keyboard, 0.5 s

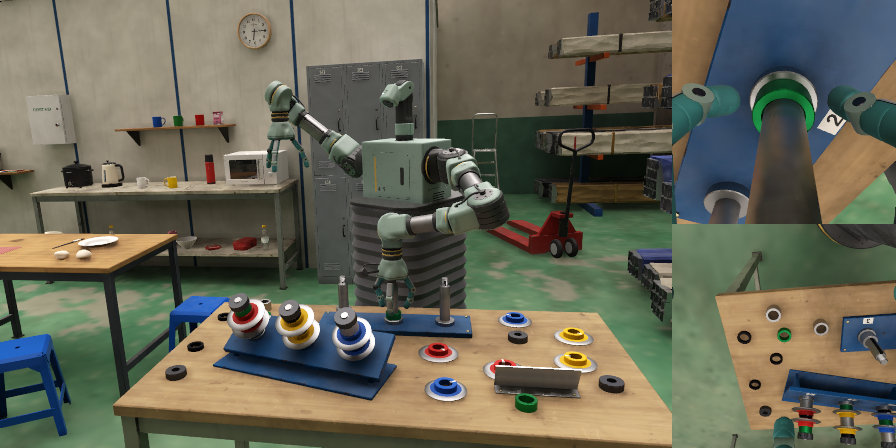R -191 185 1820, 0 100 0, 70 0 -71, 142, tips 0 -82 147, 71 41 147, -71 41 147. L 144 582 1475, 0 100 0, -70 0 71, 64, tips 0 40 146, 35 -20 146, -35 -20 146. Base. Camera 647, -1 21 98, 100 5 0

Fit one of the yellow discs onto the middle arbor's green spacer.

L> d1 r84 q3 z2
